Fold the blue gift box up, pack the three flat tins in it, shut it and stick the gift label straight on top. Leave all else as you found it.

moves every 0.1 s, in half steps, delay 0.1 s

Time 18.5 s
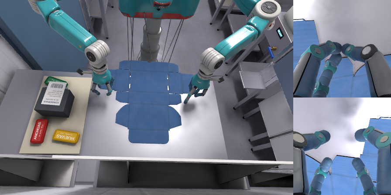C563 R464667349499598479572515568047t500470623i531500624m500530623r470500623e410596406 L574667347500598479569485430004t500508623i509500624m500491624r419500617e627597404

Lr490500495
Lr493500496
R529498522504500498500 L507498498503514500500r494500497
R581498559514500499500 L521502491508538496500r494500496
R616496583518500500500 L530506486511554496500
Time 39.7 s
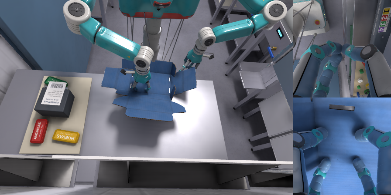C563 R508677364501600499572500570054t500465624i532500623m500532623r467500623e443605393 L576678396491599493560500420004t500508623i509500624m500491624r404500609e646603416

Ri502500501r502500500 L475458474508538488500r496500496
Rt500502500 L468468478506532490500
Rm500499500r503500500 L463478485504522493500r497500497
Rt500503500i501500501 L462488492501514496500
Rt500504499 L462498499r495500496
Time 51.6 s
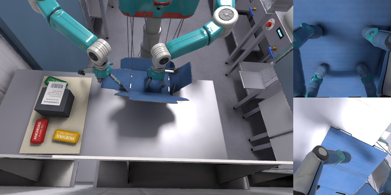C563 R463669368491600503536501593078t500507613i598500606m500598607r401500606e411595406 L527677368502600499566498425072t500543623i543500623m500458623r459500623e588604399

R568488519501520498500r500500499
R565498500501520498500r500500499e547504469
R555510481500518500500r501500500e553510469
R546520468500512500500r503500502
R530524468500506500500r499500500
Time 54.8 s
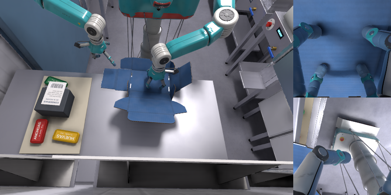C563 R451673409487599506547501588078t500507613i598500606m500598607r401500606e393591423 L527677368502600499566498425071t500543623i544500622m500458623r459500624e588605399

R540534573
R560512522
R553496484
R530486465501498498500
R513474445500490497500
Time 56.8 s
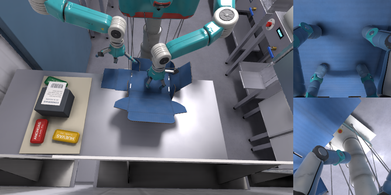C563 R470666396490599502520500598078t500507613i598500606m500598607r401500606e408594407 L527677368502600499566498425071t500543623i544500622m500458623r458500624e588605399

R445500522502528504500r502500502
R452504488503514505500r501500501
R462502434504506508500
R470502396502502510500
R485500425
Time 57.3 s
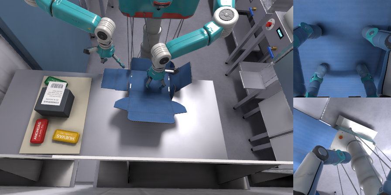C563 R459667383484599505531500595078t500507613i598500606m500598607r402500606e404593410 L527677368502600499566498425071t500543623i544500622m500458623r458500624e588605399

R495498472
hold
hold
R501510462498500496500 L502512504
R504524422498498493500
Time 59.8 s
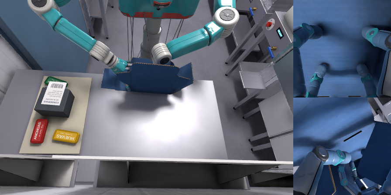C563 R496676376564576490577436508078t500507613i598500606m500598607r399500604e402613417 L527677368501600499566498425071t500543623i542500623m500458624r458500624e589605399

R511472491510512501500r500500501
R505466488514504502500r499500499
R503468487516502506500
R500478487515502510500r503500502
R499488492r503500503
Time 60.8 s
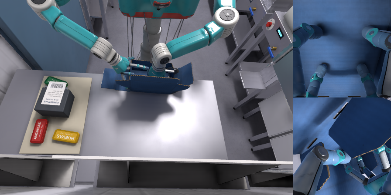C563 R497669373560580497579440493078t500507613i598500606m500598607r402500607e405609413 L527677368501600499566498425071t500543623i542500623m500458624r458500624e589605399

hold
Rr500500499
Rr500500499
Rt500499500r499500500
Rt500498500
Rt500496501r499500500
Rt500495501
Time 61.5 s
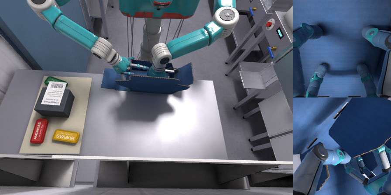C563 R497669373560580497580440493080t500505613i598500606m500598607r401500606e405609413 L527677368501600499566498425071t500543623i542500623m500458624r458500624e589605399

Rt500481505i489500509m500490508r512500510
Rt500459508i480500514m500483512r521500515
Rt500447509i472500518m500481513r526500518
R504500501500500500500t500452507i470500516m500485509r532500516
R506502502t500456500i471500513m500490506r532500513
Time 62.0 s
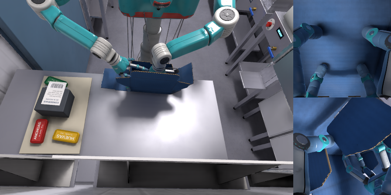C563 R496669373560580496580440493109t500460624i583500618m500582618r414500616e405609413 L527677368502600499566498425071t500543623i542500623m500458624r458500624e589605399

Rt500472497i476500509m500493504r530500510
Rt500481496i481500506r524500506
R507504501t500479494
Rt500477493r522500506
R504504501t500475491m500499500
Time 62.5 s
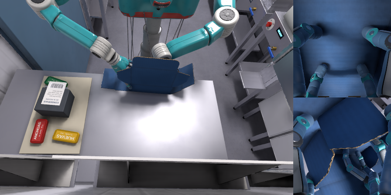C563 R496668373560580496580440493117t500444627i572500623m500573623r427500623e405609413 L527677368502600499566498425071t500543623i542500623m500458624r458500624e589605399

Rt500472490
R504502501t500469488r522500506
Rt500469488
R503502500t500468487
Rt500468487 L505502504
Rt500467486i483500505r523500506 L505482504
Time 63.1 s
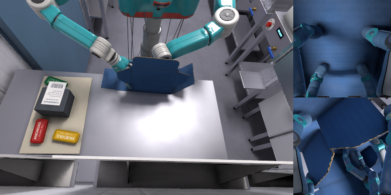C563 R496668373560580497579440493119t500440626i572500623m500573623r427500623e404609413 L527677368502600499566498425072t500543623i542500623m500458624r457500624e589604399

L507448504m500499499r500500498
Rt500468486 L507412501i501500500
Rt500469485 L521398502502500504500
Rt500469484 L541398501502500513500r499500500
Rt500468483i484500505 L562408501502500520500
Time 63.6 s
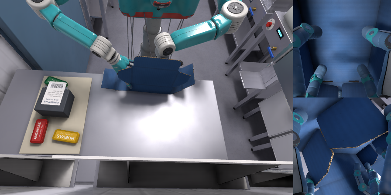C563 R496667373560580496580440493124t500435625i572500623m500573623r427500623e405608413 L530659369500600500566499425072t500543623i543500623m500457623r458500623e599593397

L575424501502500523500
Rr522500506 L588444498502500523500
L597456493502500520500
L607466491503500521500
L610476491503500524500
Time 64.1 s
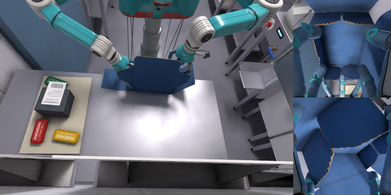C563 R496666373559581496580441493126t500428623i573500623m500573623r428500623e405607413 L556641369478598501565515425073t500543623i543500623m500457623r457500623e630589405

L610492491503500531500
Rt500476486 L603508493501500535500
L599526492502500544500
Rt500478487r521500506 L597542491504500551500
L569536493502500538500
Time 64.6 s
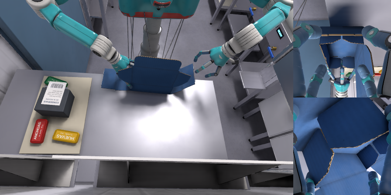C563 R496666373559581496581441493126t500425622i573500623m500573623r428500623e405607412 L583645367444583503555539426073t500543623i543500623m500457623r457500623e655599424

L527516496
Rt500481488 L501502498500500503500
Rt500483489
Rt500489494i493500503r510500503
Rt500500501i504500498r496500498
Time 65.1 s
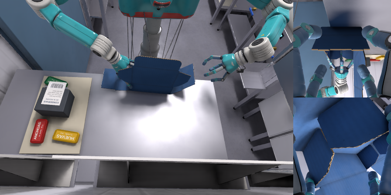C563 R496666373558581496581441493126t500423621i573500623m500573623r427500623e405607412 L587647367438579503552543426073t500543623i543500623m500457623r457500623e657602427

Rt500500501i505500498r494500498 L498498499
Ri505500498r494500497
Ri502500499
Ri497500501r502500500
Ri493500503r505500502
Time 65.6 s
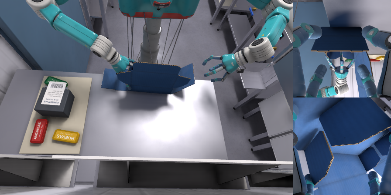C563 R496667373557582497581443492126t500426623i579500620m500573623r421500620e405607412 L587647367438579503552543426073t500543623i543500623m500457623r457500623e657602427

hold
hold
hold
hold
L497540503501500511500
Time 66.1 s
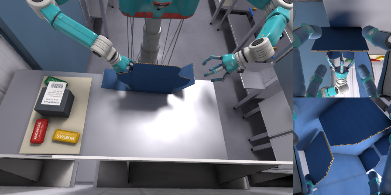C563 R496667373557582497581443492126t500426623i576500621m500573623r421500620e405607412 L587647367438579503552543426073t500543623i543500623m500457623r457500623e657601427

L492578509502498523500
L482576511502498520500
L471546507
L449520504
L431504504
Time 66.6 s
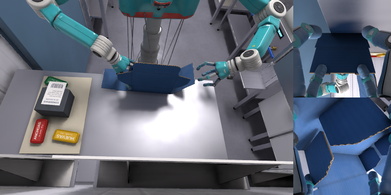C563 R496667373558582497581442492126t500426623i576500622m500573623r422500621e405607412 L580662369430571503547550427073t500543623i543500623m500457623r457500623e655613428

L424490503
L426480503
L431480504500500503500
L435486503500498506500
L443496499
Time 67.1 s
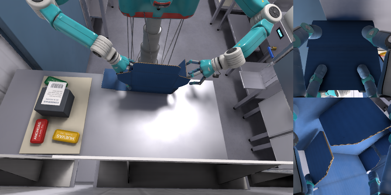C563 R496667373557582497581442492126t500426623i576500622m500573623r422500621e405607412 L560659370428570503546551427072t500543623i543500623m500457623r457500623e647613421

L450504497500500503500m500501500
L457508495
L460508495498500496500
L464506493499500486500
L468506494499500473500r498500500
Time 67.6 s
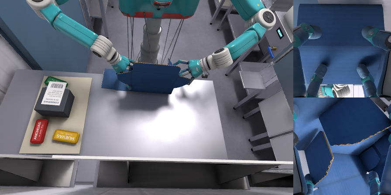C563 R496667373557582497581443492126t500426623i576500622m500573623r422500621e405607412 L549660369430572503547549427071t500543623i543500623m500458623r458500623e640614415

L474508496499500457500m500498501r496500500
L479510498498500443500r495500500
L481514497498500438500m500497501r495500501
L483518499496500436500r498500501
L483524499496500436500r501500500
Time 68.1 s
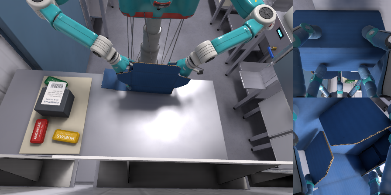C563 R496667373557582497581443492126t500426623i576500622m500573623r422500621e405607412 L544663368466594502563524426073t500543623i543500623m500456624r454500623e621600402

L483526499496500439500m500501500r503500500
L490518499497500461500m500504499r504500499
Lm500506498r506500499
Li499500500m500508498r507500499
Lm500508498r507500499
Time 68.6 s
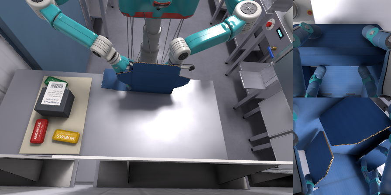C563 R496667373557582497581443492126t500426623i576500621m500573623r422500621e405607412 L542668367500600499567500426073t500543623i544500623m500457623r457500623e606596398

Lm500506499r506500500
Lm500503501r503500501
Lm500498503r500500502
hold
Lm500494501r495500500
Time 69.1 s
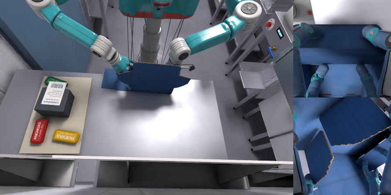C563 R496667373557582497581442492126t500426623i576500621m500573623r422500621e405607412 L542668367500600499567500426070t500543623i543500623m500460624r460500624e606596398

Lt500497500i497500500m500504499r504500499
L501506498490500499500t500495500i495500500m500506499r506500499
L504512498479498500500t500498500m500505499r505500500
L505514497473500501500t500501500i501500500m500505500r505500500
L505512494470500501500m500505500r505500500
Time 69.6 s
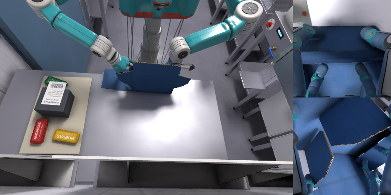C563 R496667373557582497581442492126t500426623i576500621m500573623r422500621e405607412 L543670367499599487568491427066t500541623i540500623m500461623r464500623e608596398

L506510492467500501500m500505500r505500500
L508508491467500501500m500505500r505500500
L508506491467500501500m500505500r505500500
L508504491465500501500m500501500r505500500
L506504492467500501500r505500500
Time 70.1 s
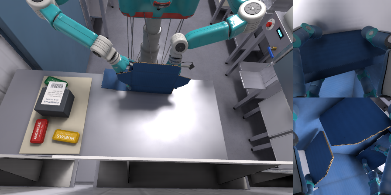C563 R496667373558582497581442492126t500426623i576500621m500573623r422500621e405607412 L545672364498590457568469433065t500542623i543500623m500464624r471500623e612597399

L505504494470500501500r505500500
L505504494470500501500r505500500
L505502497470500501500r505500500
L504500498482500500500r505500500
Lt500497500i496500500m500505499r504500499
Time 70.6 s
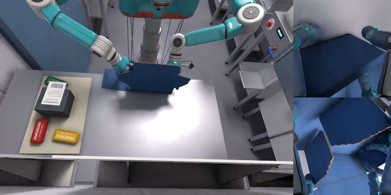C563 R496667373557582497581442492126t500426623i576500621m500573623r422500621e405607412 L546672362497577436568455442066t500542623i543500623m500463624r476500624e613601400

L501502498t500492499i489500499m500511497r509500496
Lt500488498i483500497m500518495r515500493
Lt500489497i484500496m500516495r515500492
Lt500489497i485500496m500515496r517500493
Lt500491498i489500498m500511498r515500495
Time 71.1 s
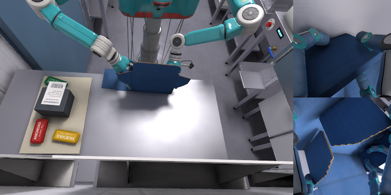C563 R496667373558582497581442493126t500426623i576500621m500573623r422500621e405607412 L546672362497577436568455442035t500529621i525500620m500481619r487500619e613601400

L503502497t500490497i488500496m500512496r517500492
R502512494 L503502484t500483493i478500489m500520488r526500482e494494498
R504512485 L505504470t500481490i471500482m500523483r531500473
R502512479 L503504463t500481490i470500481m500522484r531500474
R501512477 L500504466t500482490i471500481m500521486r531500474
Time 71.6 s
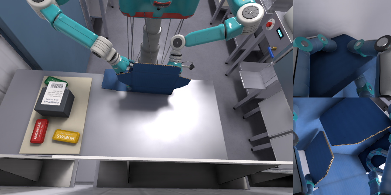C563 R496667371558582497581442492126t500427623i576500622m500573623r422500621e406608411 L546672359497577436568454442013t500519618i519500619m500492614r493500618e612600399

R500512479 L500506469t500482490
R500512479i497500501 L501506474m500521485
R501512477 L501508477i470500480m500521484
R501512477t500495498 L501508483r531500472
R500512484i499500500 L501508490
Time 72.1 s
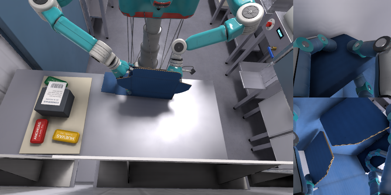C563 R496667365558581497581442492126t500427623i574500622m500573623r422500621e409609409 L546672353497576435567454442012t500518619i519500620m500493616r494500619e612600399

R499512489
R499512492i498501501
hold
hold
L498512496501498490500
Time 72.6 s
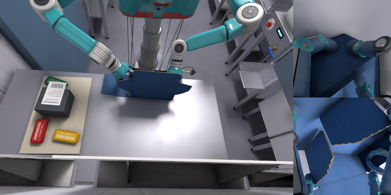C563 R496667364558581497581442492126t500427623i575500622m500573623r423500621e409609409 L546672352497576435568454443012t500518619i519500620m500493616r494500619e612600399

L497514495500498479500
L497518495501498472500
L497520495499500470500e447502494
L497524495499500470500e446502496
Re497504503 L498526496501500472500
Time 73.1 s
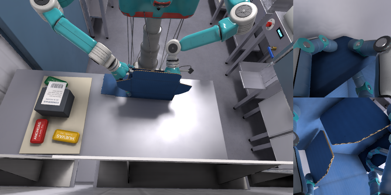C563 R496667364558581497581442492126t500428623i575500622m500573623r423500621e409609409 L546672352514574435557440444015t500521620i518500619m500493616r494500619e601598398

L498528496501500472500t500478487
L500528497501502472500
hold
L501528498504502483500
hold
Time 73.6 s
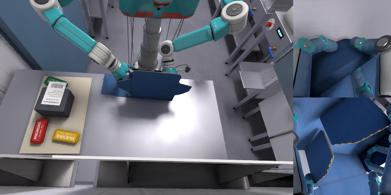C563 R496667364558581497581442491126t500428624i575500622m500573623r423500621e409608409 L546672352520572433551434445018t500523621i518500619m500492615r495500618e596598397

hold
Lt500478487i475500482m500519487r528500476
Lt500483491i481500489m500513493r523500484
Lt500487493i486500492m500508496r519500488
Lt500489495i489500494m500505498r516500491
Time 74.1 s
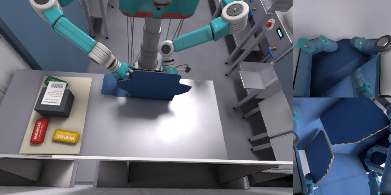C563 R496667364558581497581442491126t500428624i575500622m500573623r423500621e409608409 L546672352521572433551434445018t500524621i518500620m500492615r495500619e596598397

Lt500491496i492500496m500503500r513500493
Lt500492497i494500497m500501501r512500494
Lt500493498i495500498m500500502r510500495
Li496500499m500499503
Lt500494498r509500496
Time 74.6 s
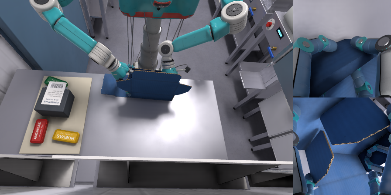C563 R496667364558581497581442492126t500428624i575500622m500573623r423500621e409608409 L546672352522572434549433444020t500525622i518500619m500491615r494500619e596598397

L501526496502498488500i497500499m500498503
L501524496t500494498r508500496
L500512497i497500499
L500500500i498500499
R501510498 L497496503t500495498
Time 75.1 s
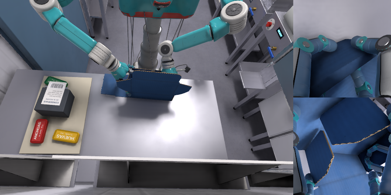C563 R496667364558581497581442491126t500428623i575500622m500573623r423500621e409608409 L546672352522572434548433443021t500525622i519500620m500490616r494500620e596598397

R499510504497496495500 L497494510
R496510517 L493496523499498492500
R494510532497496495500 L487498537500496494500
R490510549500494494500 L484498550500496494500
R489510556 L483498557
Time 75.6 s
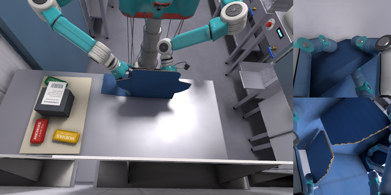C563 R494667368558581498581441494126t500429624i575500622m500573623r423500621e406607412 L545672359526572435549432445023t500525622i518500620m500489617r493500621e594598397

R495510540 L488498539500498494500
R499510520501498496500 Li499499500m500502500
hold
hold
Lt500496499i499499500r507499496
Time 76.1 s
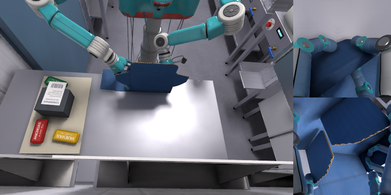C563 R493667372559581498581441495126t500429624i575500622m500573623r423500621e404607414 L544672363527571435549432445023t500525622i519500620m500489617r493500621e593598398

Lt500499500m500501500r502500499
Lt500501500i501500500m500499500r499500500
Lt500502500i502500500m500498500r498500500
Lt500503500i504500500m500496501r496500500
Lt500503500r496500500
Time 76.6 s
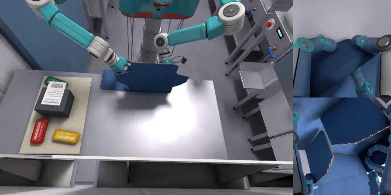C563 R493667372559581498581441496126t500429624i575500622m500573623r423500621e404607413 L544672363527571435549432445027t500528622i521500620m500487617r492500621e593599398

Li503500500m500497500
Lt500502499i502500500m500497500
hold
hold
Lm500499501
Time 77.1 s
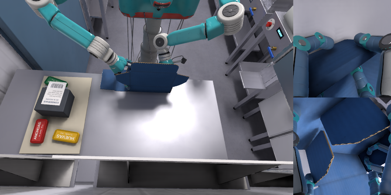C563 R493667372558581499581442496126t500429624i575500622m500573623r423500621e404607413 L544672363527571435548431445033t500531622i524500620m500484618r489500621e592599398

Lt500499500
hold
L497496503503500503500
L497494503508498509500i499500500
L502490504517494520500t500499500m500501500
L508484506527492530500
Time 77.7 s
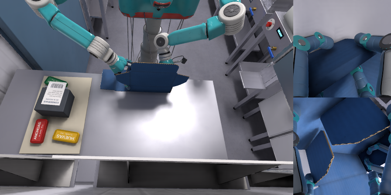C563 R493667373559581499581441496126t500429624i575500622m500573623r423500621e404607413 L544671364524575438552436443034t500530622i524500620m500483619r489500621e596598397

Rr504500502 L509478511534492531500t500499500i498500500m500502499e564482502
L507472514540494526500t500498500
L503460518546496523500t500496500m500503499
L503454521548496520500
L506456518545498515500m500503499r502500500
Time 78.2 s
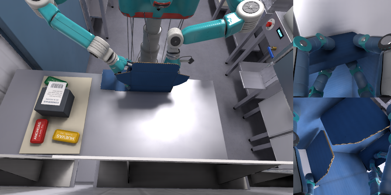C563 R493667373559581498581441496126t500428624i575500622m500573623r423500622e404607414 L545663369504597474569479430030t500527622i522500620m500483619r488500621e611593398

L510464513539498510500r501500500
L519474511530500505500
L528482508523500501500m500498500r499500500
L520502504513500500500t500501501i502500501m500493503r493500501
L507520501t500502501i504500502m500490504r485500502
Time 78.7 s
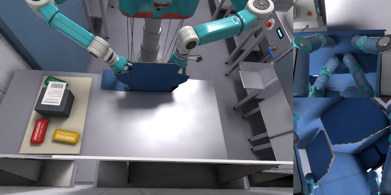C563 R493667373559581498581441496126t500428624i575500622m500573623r423500622e404607414 L550659372499600499570500428029t500526622i522500620m500484618r487500621e616593399

L500530500501500498500i505500502m500490504r485500502
L500528500r486500501
L500526503m500495502r486500502
L500522503t500502501i503500501m500494503r485500503
L499508502i504500502m500493504r485500504
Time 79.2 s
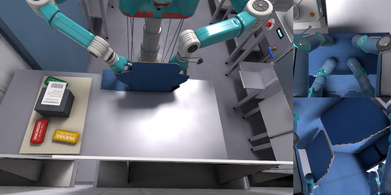C563 R493667373559581498581441497126t500428624i575500622m500573623r423500622e404607414 L550661371500600499570500428035t500527622i525500621m500478620r478500620e615594399

L496492502m500492504r485500504
L490476502t500502502m500491504r486500504
L477466502t500501501i501500500
L433474501t500499500i499500499m500500499r502500500
L397490501t500499499r507500499
